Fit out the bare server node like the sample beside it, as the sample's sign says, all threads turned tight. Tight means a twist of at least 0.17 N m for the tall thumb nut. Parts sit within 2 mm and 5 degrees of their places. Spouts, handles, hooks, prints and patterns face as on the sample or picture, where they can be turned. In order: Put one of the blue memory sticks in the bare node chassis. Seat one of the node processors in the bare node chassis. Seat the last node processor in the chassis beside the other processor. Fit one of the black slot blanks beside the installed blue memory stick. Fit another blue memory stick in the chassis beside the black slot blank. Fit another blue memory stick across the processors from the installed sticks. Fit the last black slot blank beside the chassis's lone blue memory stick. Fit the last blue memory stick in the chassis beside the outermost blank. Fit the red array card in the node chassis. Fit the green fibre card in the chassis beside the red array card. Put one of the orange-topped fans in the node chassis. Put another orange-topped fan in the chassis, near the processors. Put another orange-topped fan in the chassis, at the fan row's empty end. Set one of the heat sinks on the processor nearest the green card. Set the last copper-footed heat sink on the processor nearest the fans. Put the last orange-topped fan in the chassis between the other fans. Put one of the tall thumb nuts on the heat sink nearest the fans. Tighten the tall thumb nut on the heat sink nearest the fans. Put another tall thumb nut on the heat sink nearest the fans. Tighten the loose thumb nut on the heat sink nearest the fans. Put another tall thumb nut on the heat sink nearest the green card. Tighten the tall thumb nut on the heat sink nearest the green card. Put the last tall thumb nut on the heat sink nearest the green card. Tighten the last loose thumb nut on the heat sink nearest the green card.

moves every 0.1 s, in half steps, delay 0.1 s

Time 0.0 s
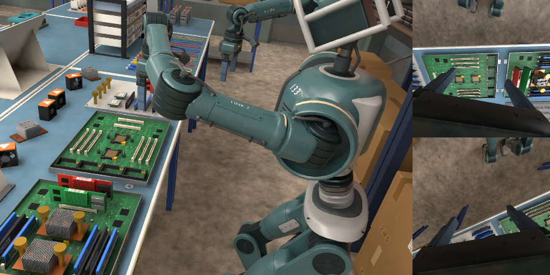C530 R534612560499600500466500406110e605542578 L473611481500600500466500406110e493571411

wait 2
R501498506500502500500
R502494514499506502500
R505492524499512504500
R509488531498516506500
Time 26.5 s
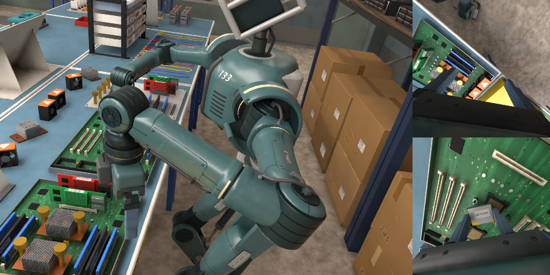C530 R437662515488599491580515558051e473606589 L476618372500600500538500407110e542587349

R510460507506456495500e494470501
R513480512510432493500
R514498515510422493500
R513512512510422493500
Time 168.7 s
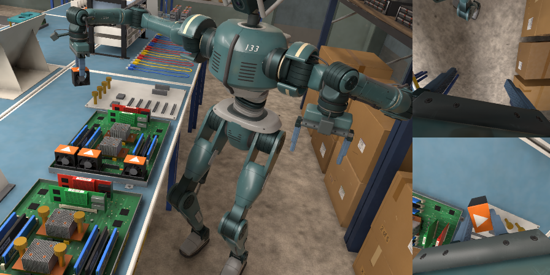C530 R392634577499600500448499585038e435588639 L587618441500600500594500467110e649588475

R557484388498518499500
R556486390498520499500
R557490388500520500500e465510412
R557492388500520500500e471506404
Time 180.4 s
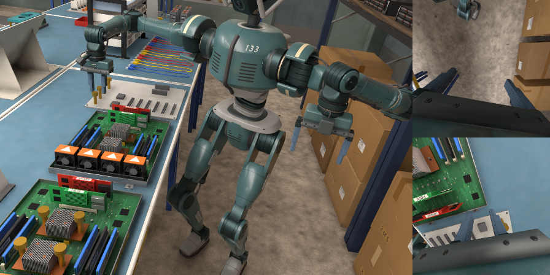C530 R411644564500600499401500512036e432591634 L587618441500600500594500467110e649588475

R462520596502454501500
R471524580500462500500
R479526559500470500500e526494529
R486526532500482500500e512504514
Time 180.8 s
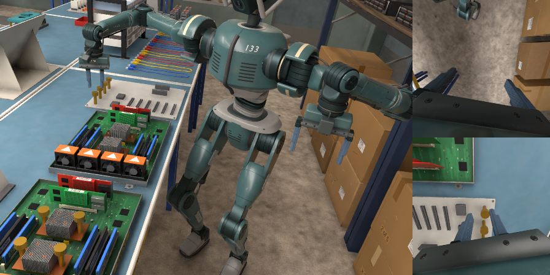C530 R404649584501600500402501480036e442586647 L587618441500600500594500466110e649588475

R495522511e505502506
R499512504
hold
hold
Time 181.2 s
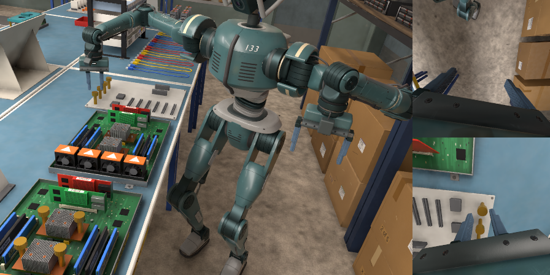C530 R403652587501600500403501475036e444587649 L587618441500600500594500467110e649588475

R497508498500500503500
R496518495
R498524496
R497526498
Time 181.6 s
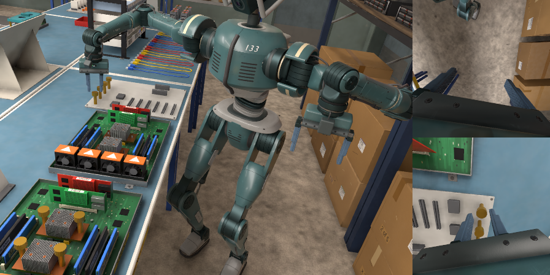C530 R402656586499600500403499475036e443587648 L587618441500600500594500467110e649588475

R500522500
R500514500500500500464
R500506500
hold
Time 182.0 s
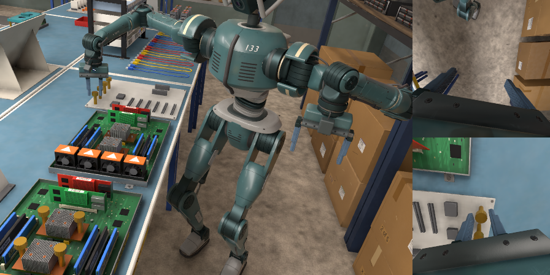C530 R402659586499600500403500475025e442587648 L587618441500600500594500467110e649588475

hold
R500498500
R500490500
R500478497500498500500
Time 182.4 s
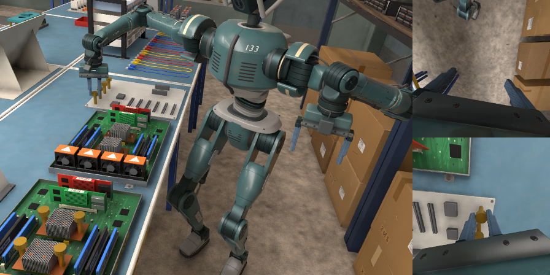C530 R402659586499600500403500475024e442587648 L587618441500600500594500467110e649588475

R505462484500486500500
R512450464500472500500
R519452437500450500500
R525460414500430500500
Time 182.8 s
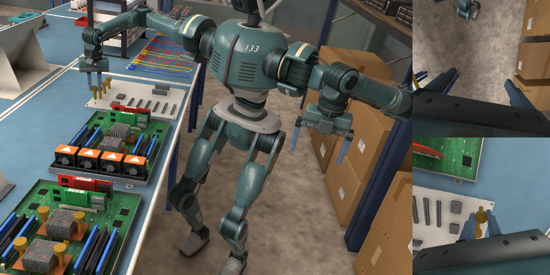C530 R404649578499600500411499454024e440588645 L587618442500600500594500467110e649588475

R529470400500418500500
R531476394500414500500
R532482392500414500500
R533486393500414500500
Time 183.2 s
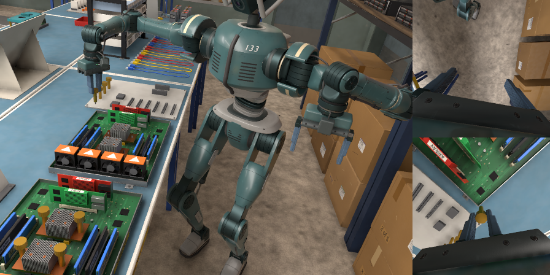C530 R411643555499600500456500410024e429592629 L587618441500600500594500466110e649588475

R532490395498412499500e462510406
R531494394498412499500
R532496392499412502500
R532500392499412502500
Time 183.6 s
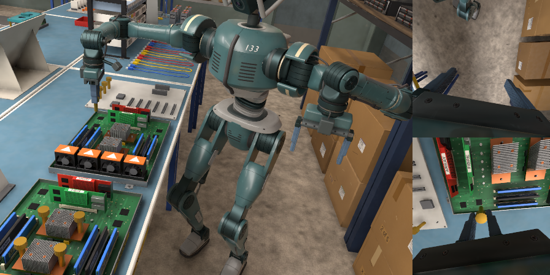C530 R417641535500600500514500401024e423594613 L587618441500600500594500466110e649588475

R532502392498412499500
R531506394498414499500
R530512398499416502500
R528516404499420502500
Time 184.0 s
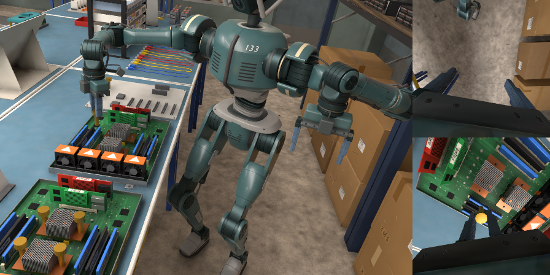C530 R425643508500600500577500436024e422597583 L587618441500600500594500466110e649588475

R523522420499434502500
R518528439500450500500
R509528467498470499500
R504522488
